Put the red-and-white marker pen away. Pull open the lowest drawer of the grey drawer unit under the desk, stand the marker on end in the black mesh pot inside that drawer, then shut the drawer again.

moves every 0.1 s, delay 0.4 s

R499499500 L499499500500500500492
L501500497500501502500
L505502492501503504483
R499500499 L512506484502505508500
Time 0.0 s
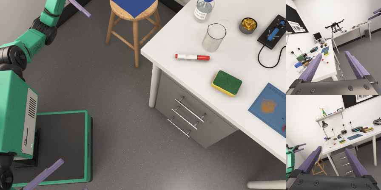C570 R467652252572507569560543433080e410716194 L472662385572507431433530432080e401718400

L520511476501507512491
L527517469501508516500
L531523463500507518492
L533528460499504519500
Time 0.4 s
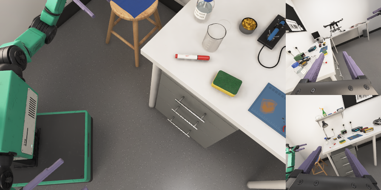C570 R467652252572507569560543432080e410716194 L474662382570511429429527435063e401717400

L533531460499502519492
L532534460501499519500e524493495
L532536461503497519491
L531537461505495518500
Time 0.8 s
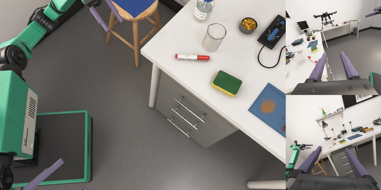C570 R467652251572507569560543432080e410716194 L486671368556527422418509444046e404708404

L531539462509493517500
L530541465513492516500
L530543467517491514500
L531545470520489511500
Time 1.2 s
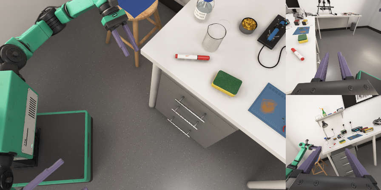C570 R467652251572507569560543432080e410716194 L501686352547545424419486442029e414704402

L531546474523489508500
L530548478526490503500
L530549481528492497500
L530550484528495492500
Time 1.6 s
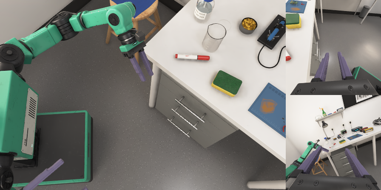C570 R467652251572507569560543432080e410716194 L514705337541569441431482430029e429701394

L530550485527499487500
L527546487524503484500
L523540489520505483500
L517530492515506484500
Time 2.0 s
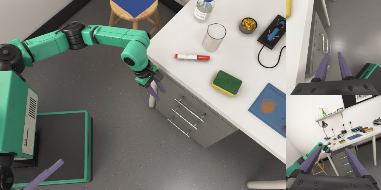C570 R467652251572507569560543432080e410716194 L527727328544586476441509420029e442698381

L511520494509505488500
L505510496504503493500
R499499501 L502503498
hold
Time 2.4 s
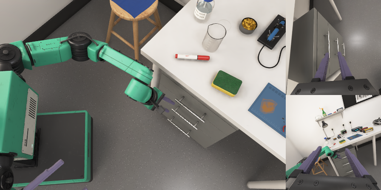C570 R467652251572507569560543432080e410716194 L539746323562579502444546431029e447700371

hold
hold
hold
hold
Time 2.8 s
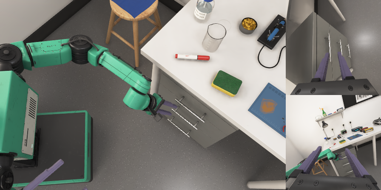C570 R467652251572507569560543433080e410716194 L541750322568573504445555436029e447703369

L499499501
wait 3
R499501501 L499500501
R499505501e500506500 L499504501e499508499
R499510501e500511500 L499510500e499515499
R499515501e500516499 L499516500e500518499
R499520500e500521501 L500520501e500520499
R499525500e499526503 L500524501e500522499
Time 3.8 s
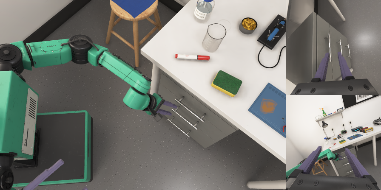C570 R467652251572507569560543433080e410716195 L541750322568573504445555436029e447703369

R499524501e499525503 L499523500e500522499
R499519501e500520500 L499519500e500520500
R499518501e500518499 L499518501e500519500
R499519501e500520500 L499519501e500520500
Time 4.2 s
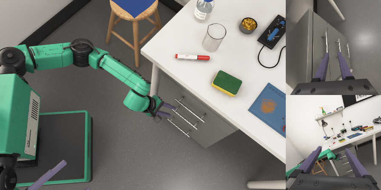C570 R467659251572507569560543433080e410723195 L541757322568573504445555436029e447710369

R499519501e500519500 L500519500e500520499
R499519501e500520500 L500519500e500520499
R499519500e500519499 L499518500e500520500
R499519500e500520499 L499519501e500521500
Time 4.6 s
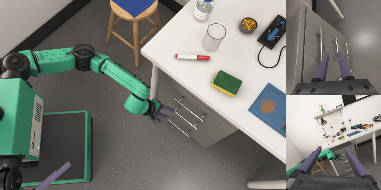C570 R467668251572507569560543433080e409733195 L541767322568573504445555436029e447719369

R499520501e500521500 L500520501e500521500
R499520501e500521500 L500521501e500521499
R499520501e500521500 L499520500e500521499
R499519501e500520500 L499519500e500520500
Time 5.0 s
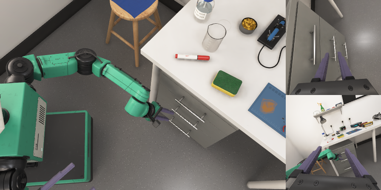C570 R467677251572507569560543433080e409742196 L541776322568573504445555436029e447728369

R499518501e500519500 L499518500e500519500
R499517500e500518499 L500517501e500519500
R499519500e500519499 L500518500e500520500
R499521501e500521500 L499520500e500521500
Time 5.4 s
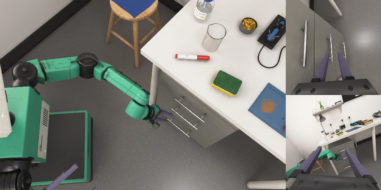C570 R467686251572507569560543433080e409751196 L541785322568573504445555436029e447737369

R499519501e500520499 L499519500e500521500
R499514501e501515497 L500515501e500519500
R499509501e501509496 L500509501e501514500
R499504501
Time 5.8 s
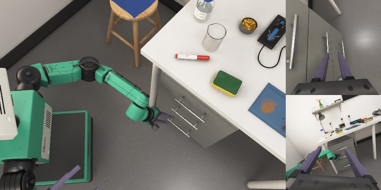C570 R467695251572507569560543433080e409759196 L541793322568573504445555436029e447746369

L499500500
hold
hold
hold
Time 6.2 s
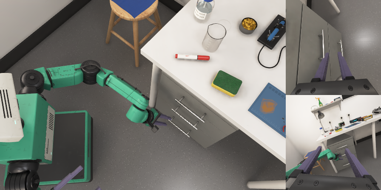C570 R467701251572507569560543433080e410766194 L541800322568573504445555436029e447753369

hold
R499502500 L500502500
R499507500e500508500 L500506500e500508500
R499512501e500513499 L499512501e500515500
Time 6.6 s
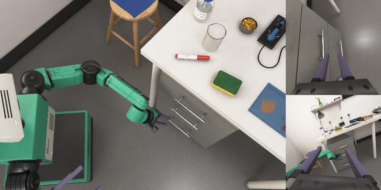C570 R467702251572507569560543433080e410766194 L541800322568573504445555436029e447754369

R500517501e500518499 L499517501e500519500
R499521501e500523501 L500521501e500520500
R499526500e499528503 L500526500e500523499
R499525500e499527503 L500525500e500524499
R499522501e499523501 L499522500e500522500
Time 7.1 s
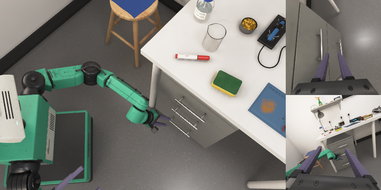C570 R467705251572507569560543433080e410769195 L541803322568573504445555436029e447757369

R499520501e500520500 L499520500e500521500
R499518501e500519499 L500518500e500520500
R500519500e500520500 L500519500e500520500
R499519500e500520500 L500518501e500520500
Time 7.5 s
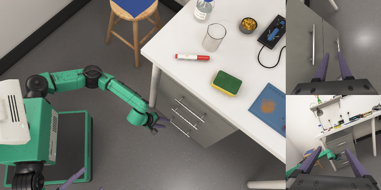C570 R467715251572507569560543433080e410780196 L541814322568573504445555436029e447766369

R499520501e500521500 L499520501e500521500
R499519501e500519499 L499519500e500521500
R500521501e500521500 L500521500e500522499
R499521500e500522500 L500521500e500521499
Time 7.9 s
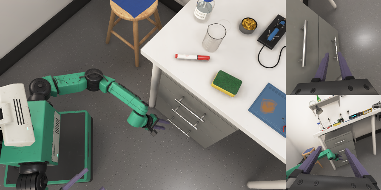C570 R467724251572507569560543433080e409789196 L541823322568573504445555436029e447775369

R499520500e500521500 L500520500e500521500
R499518500e500519499 L500518500e500521500
R500519501e500519499 L499519500e500521500
R500520501e500521500 L499520500e500521500
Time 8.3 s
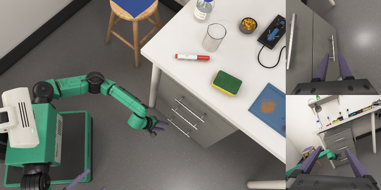C570 R467733251572507569560543433080e409798196 L541832322568573504445555436029e447784369

R499520501e500521500 L500520501e500521500
R499519501e500520499 L500519501e500520500
R499516500e500516497 L500516500e500519500
R499510500e501511497 L500510500e500515500
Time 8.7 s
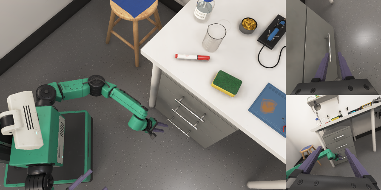C570 R467742251572507569560543433080e410807195 L541841322568573504445555436029e447793369

R499505501e501505498 L500504500e500508500
hold
R500500500
hold
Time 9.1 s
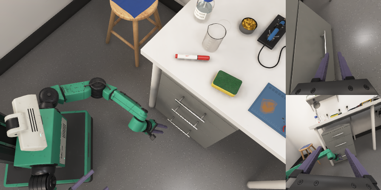C570 R467751251572507569560543433080e410815195 L541849322568573504445555436029e447802369

L499500500
hold
L504501504
L511503509
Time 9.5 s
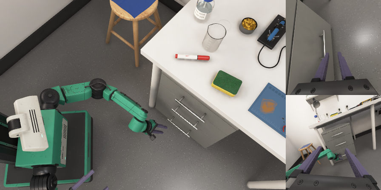C570 R467752251572507569560543433080e410816194 L541850322568573504445555436029e447804369

L519505516501501499500
L526508521
L527510519
L524512515
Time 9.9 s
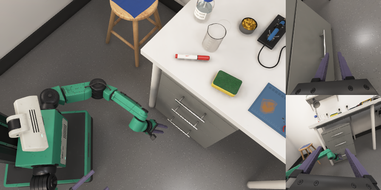C570 R467752251572507569560543433080e410816194 L542851324568573504445555436029e447804369

L520512509
L516512504
L511510501
L507507501
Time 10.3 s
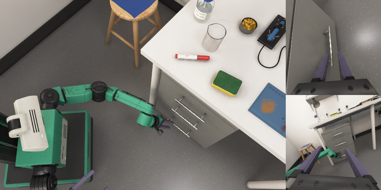C570 R467752251572507569560543433080e410816194 L553855331568573504445555437029e449803365

hold
L501500500
hold
L500499500500500500471
